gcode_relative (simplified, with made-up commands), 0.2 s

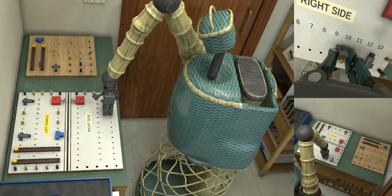R 503 -47 39, 0 0 -100, 15 -99 0, 24. Base. Camera 479 1203 1472, -9 -69 -72, -99 -1 14

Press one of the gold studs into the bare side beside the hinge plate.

G91 G1 X0.1 Y-0.1 Z5.5
